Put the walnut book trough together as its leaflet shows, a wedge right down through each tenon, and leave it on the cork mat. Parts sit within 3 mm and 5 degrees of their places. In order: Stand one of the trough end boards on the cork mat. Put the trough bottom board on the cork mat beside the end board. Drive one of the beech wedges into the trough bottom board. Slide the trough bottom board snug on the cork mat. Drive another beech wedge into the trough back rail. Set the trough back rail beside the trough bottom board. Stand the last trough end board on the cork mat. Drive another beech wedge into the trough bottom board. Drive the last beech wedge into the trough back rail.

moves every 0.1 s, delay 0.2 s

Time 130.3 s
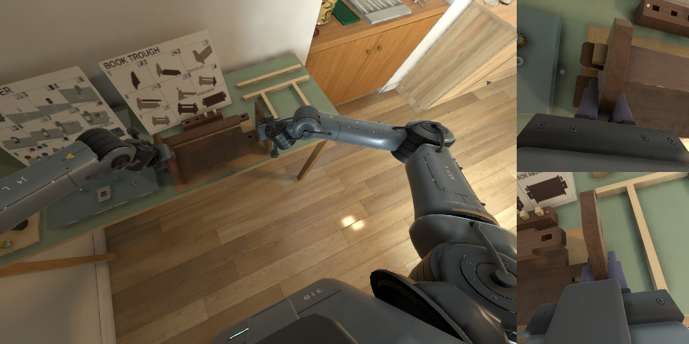C569 R504649363472567569593501537018e602593308 L413651326491590542593492537018e390553238

R489500495500500499500
R491499496
R492499497
R494498498
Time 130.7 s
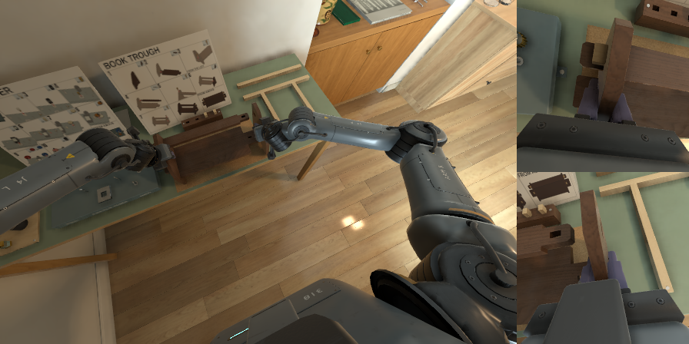C569 R500649362473567569593499537018e598595309 L413651326491590542593492537018e390553238

R495497499
R496496499
R497496499
hold
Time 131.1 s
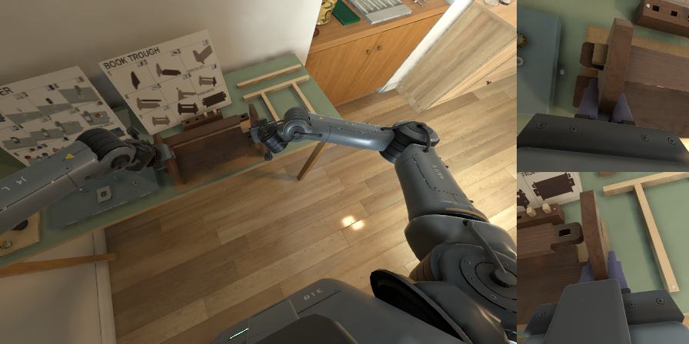C569 R498648360473567569593499537018e596596310 L413651326491590542593491537018e390553238

hold
R500499501
hold
hold
hold
R500499501
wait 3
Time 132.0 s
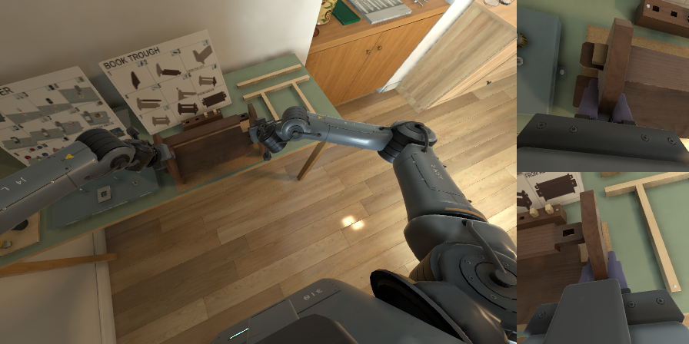C569 R497648360473567569593499537018e595596310 L413651326492590543592491537018e390553238

R498499500500500499500e496497503
R497499500
R496499499501501500500
R496499498
R495499498
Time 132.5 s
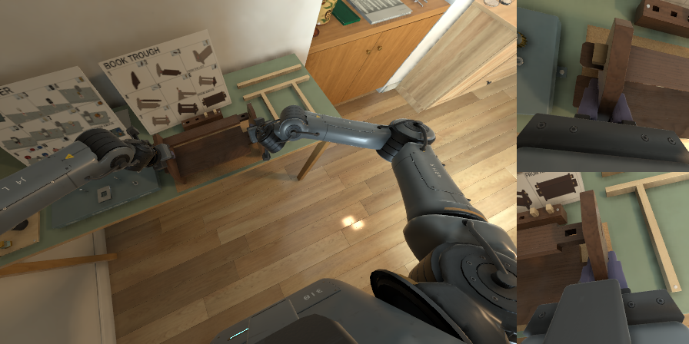C569 R496648360474567569593498537018e594595311 L413651327492590543592491537018e390553238

R495499499
R495500499
R495500499
R495500499 L502500501500500499500
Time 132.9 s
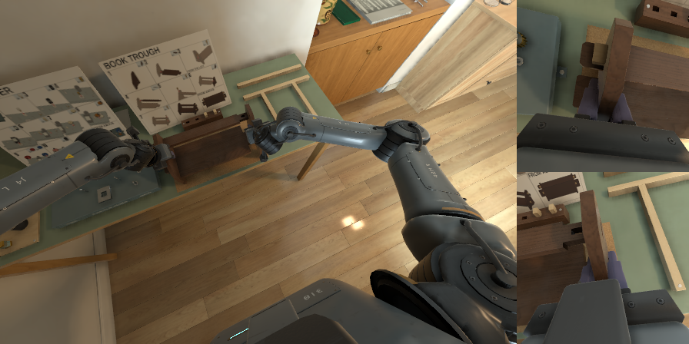C569 R494648359474567570593498536018e591596311 L413651327492590543592491537018e390553238

R496501498
R496501498 L502500502500500500500
R495501498499500501500 L502500502500500500500
R495500499 L503500502499500501500
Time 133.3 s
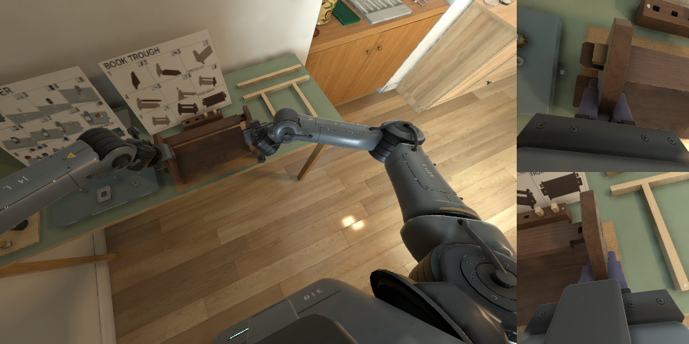C569 R492648358474567570593498536018e589597311 L413651327490590542593493537018e390553239

R495500499 L502500502499500501500
R495500498 L502500502499500501500
R495501498500500501500 L502500501499500501500
R496501499 L503500501499500502500
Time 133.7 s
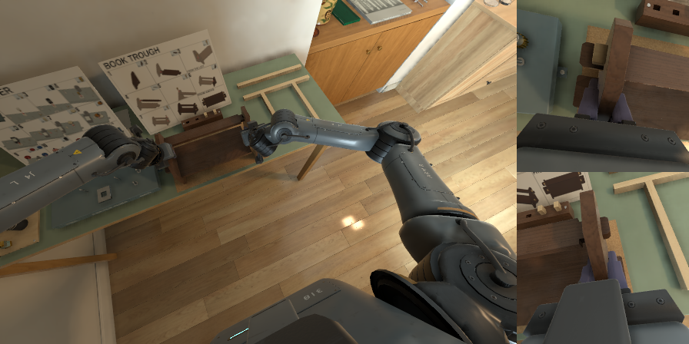C569 R489649357474567569593499536018e587598311 L414651327487591541593496537018e392552241

R496501499 L502500501499500502500
R496500499500500501500 L502500501
R496500498 L501500501500500501500
hold
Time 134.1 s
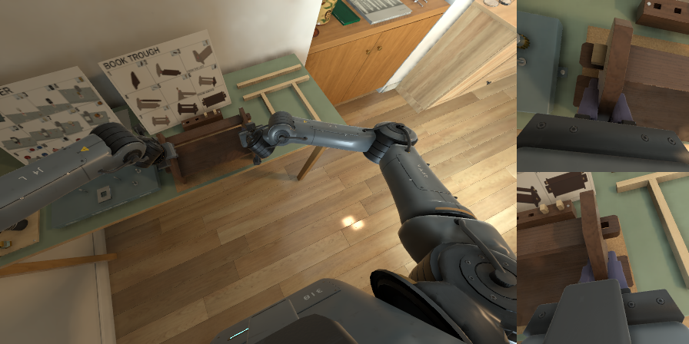C569 R488650357473567569593500536018e586599311 L415651327484591539593500538018e394552243

L501500501500500500500
hold
hold
R498499500499500500534 L501500501500500500522
hold
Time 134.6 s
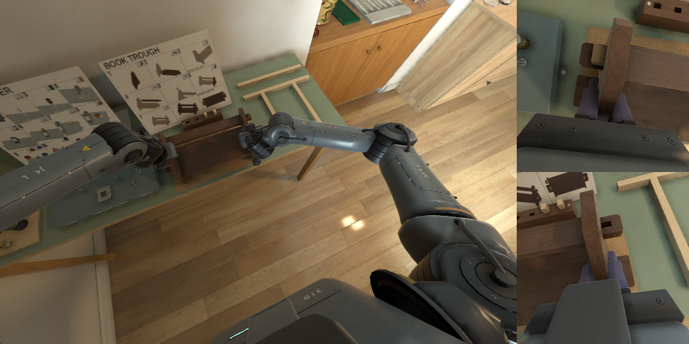C569 R487650357473567569593500536018e586599311 L415651327484591539593500537018e394552243

hold
hold
R500501500500500500500
R501501500
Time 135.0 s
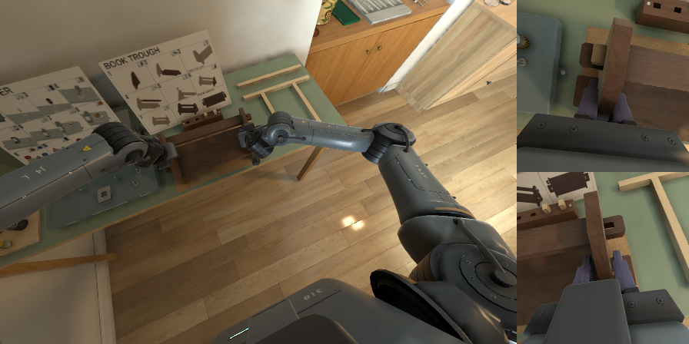C569 R487650357473567569593500537040e586599311 L415651328484590539593500537027e394552243

hold
hold
R501499499500499500500 L500498499
R501497496500498500500 L500495498
R502491493502496501500 L502489495
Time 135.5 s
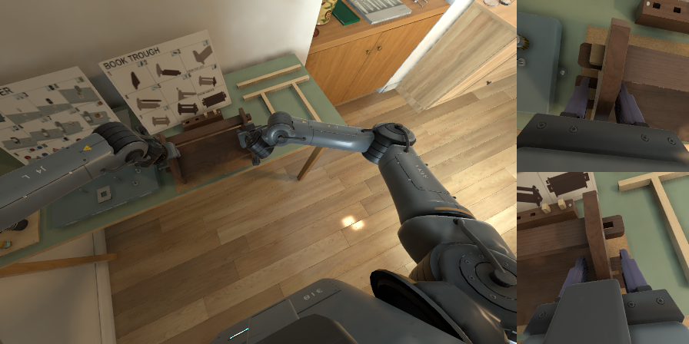C569 R487650357473567569593500537052e586599311 L415651328484591539593500537040e394552243

R503485488504492502500 L504480491
R505479485506487504500 L505471487
R505473482509483507500e544472494 L505464483e494475485
R503469484510480506500e543472492 L499464480
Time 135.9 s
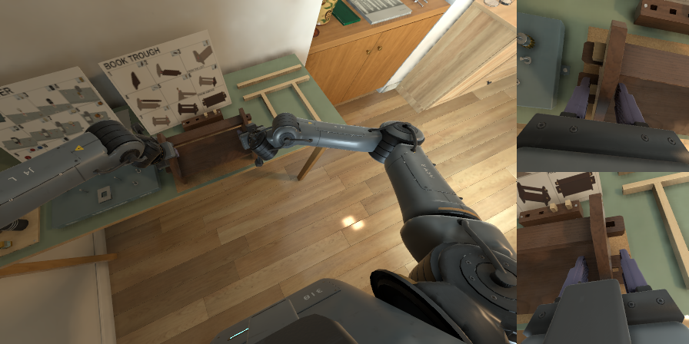C569 R488645352465563569589501545052e595595310 L416644324484590539593500537040e392547240

R499468490508479503500e533477492 L488470479
R491469501504478499500e516478498 L476480479
R484472513499478492500e495475509 L467490481
R482474521496478486500e478472517 L468497485
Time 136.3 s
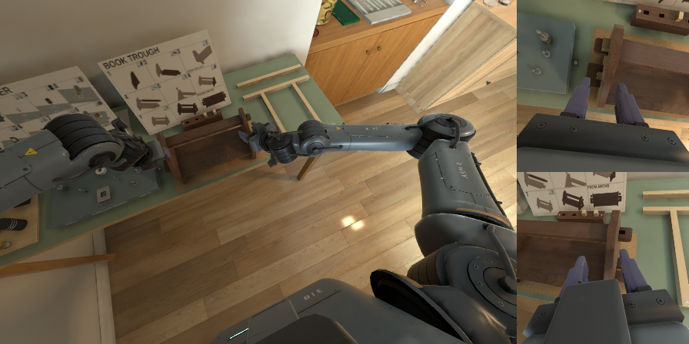C569 R488632347441553561572499570052e608584308 L413630316484590540593500537040e387539229

R482475524494479483500e466470520 L476499490
R483477524493479483500e457468520 L486501494
R483479523493478483500 L495500497
R485484519494477485482 L499500499
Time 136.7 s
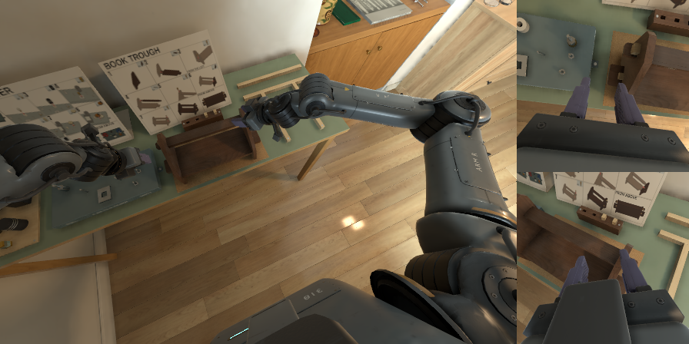C569 R482622355437566540547492588052e600574314 L402628310484591539593500537040e382540221

R486490514495476488500
R489499510496475490500
R491504507497474492500
R493507506498474493500
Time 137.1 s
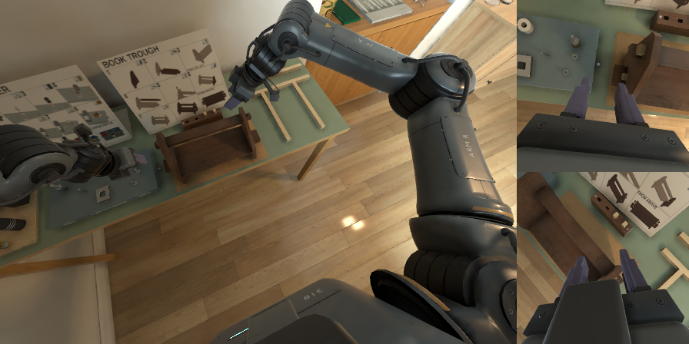C569 R474613364445583509507494600052e574558320 L401627309484591539593500537040e382539219

R493508505498476494500e438481492
R494506505498480496500e439483488
R497502505499487497500
R499500503500493498500
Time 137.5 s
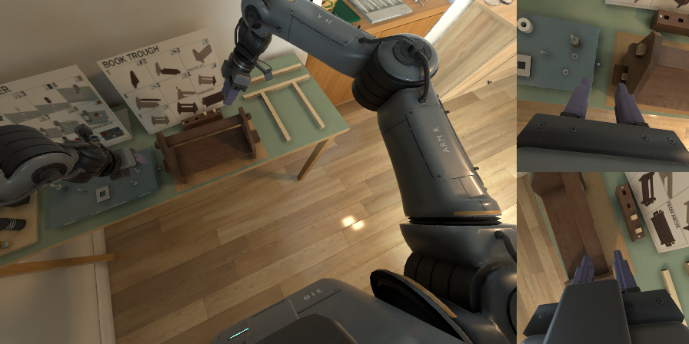C569 R471617365453588488472498596034e554553318 L401627309484591539593500537040e382539219

hold
R501500501
hold
hold
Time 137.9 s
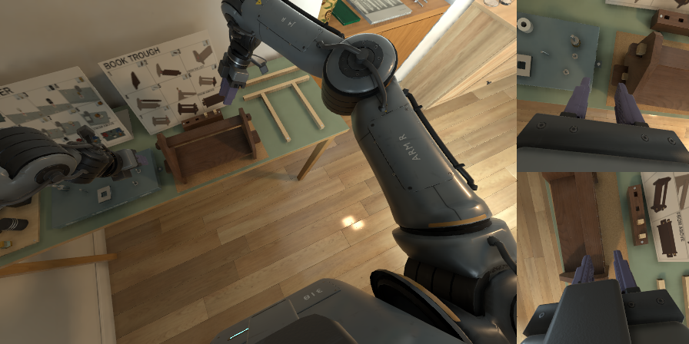C569 R470618367458589481460500591034e540551314 L401628309484591539593500537040e382540220

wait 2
R500501500
R500502499
hold
R500500500
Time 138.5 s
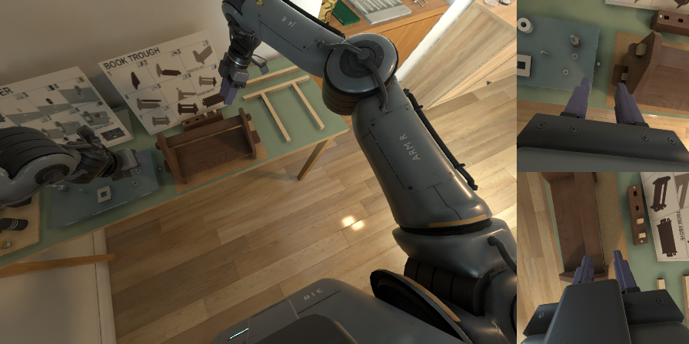C569 R470618367458589482460500592034e540551314 L401628309484591539593500537040e382540220

hold
B501500500
B509502500
B523505500
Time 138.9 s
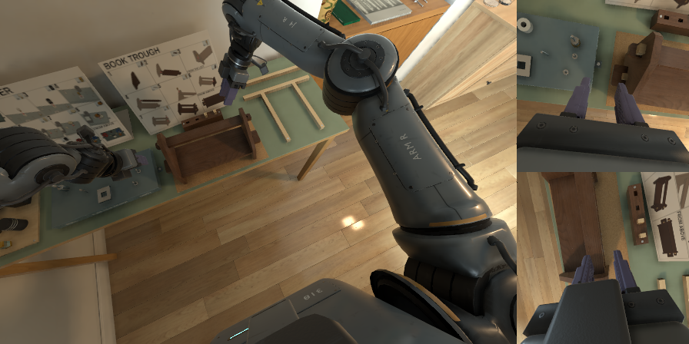C569 R470618367458589481460500592034e541552314 L401628309484591539593500537040e382540220

B538509500
L497497504 B547512500
B550513500
B545511499
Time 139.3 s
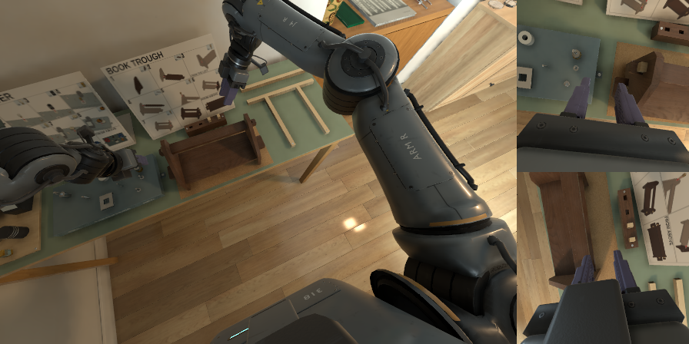C569 R470618367458589482460500592034e541552314 L401628309484590539593500537040e382540219

B535508499
B516505500
hold
hold
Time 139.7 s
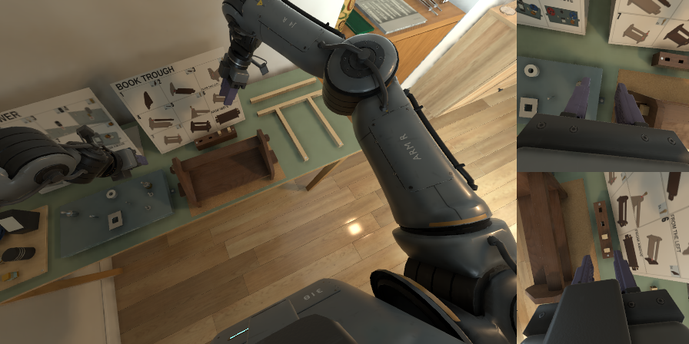C569 R470618367458589482460500592034e541552313 L401628310484590540593500537040e382540219

hold
hold
hold
hold
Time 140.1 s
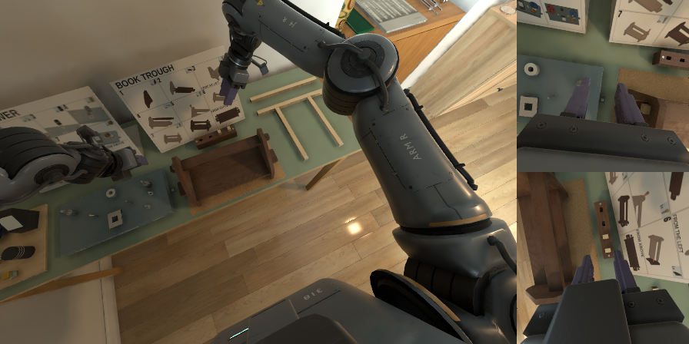C569 R470618367458589482460500592034e541552314 L401628309484590539593500537040e382540219

hold
hold
R500507501
R500516500
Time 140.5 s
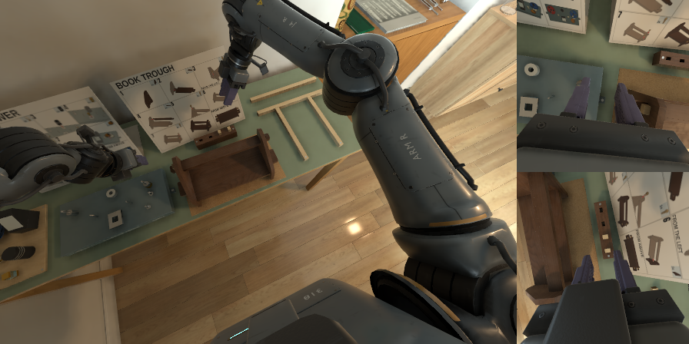C569 R470618367458589482460500592034e540552314 L401628309484591539593500537040e382540219

R499529500
R499539501
R499546502
R499547502
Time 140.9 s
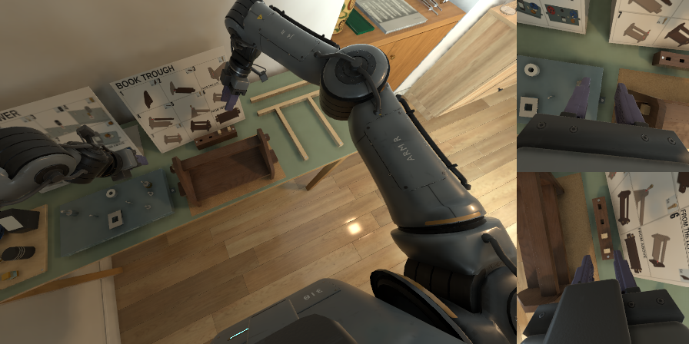C569 R470628367458589481460500592034e540556315 L401628309484591539593500537040e382540219

R499542501
R499534501
R500522501
R500513500
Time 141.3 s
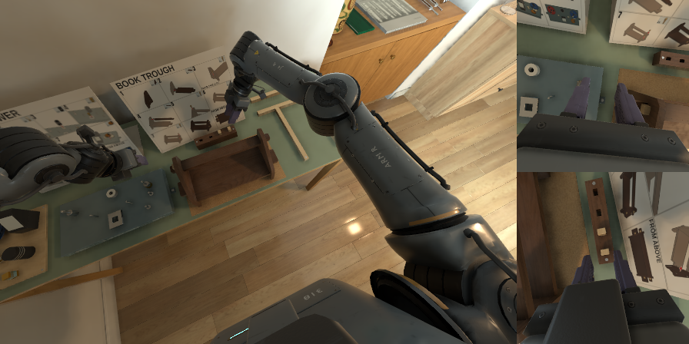C569 R470647367458589481460500592034e537567314 L401628309484591539593500537040e382540220

R500505501
hold
hold
R500500500
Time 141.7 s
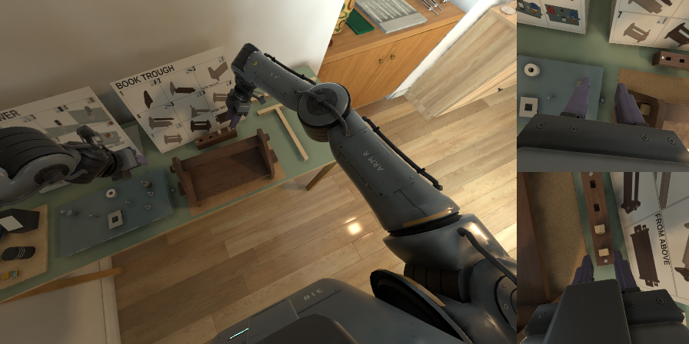C569 R470652367458589481460500592034e535572313 L401628309484591539593500537040e382540220

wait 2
R500502500
R500505500
R499510499
R498514499500501500500
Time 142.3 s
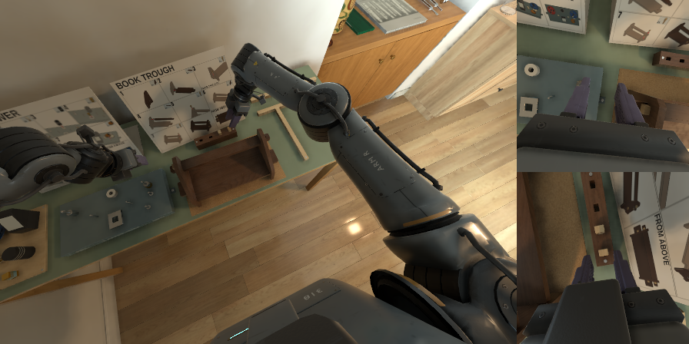C569 R470653367458589482460500592034e535572313 L401628309484591539593500537040e382540219

R498516499
R498515500
R499513500
R500510500
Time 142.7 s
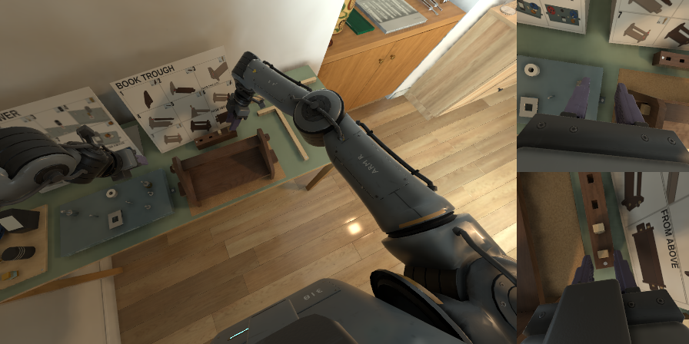C569 R469658367458589482461500592034e532577311 L401628309484591539593500537040e382540220

R500506500
R500504500
hold
hold
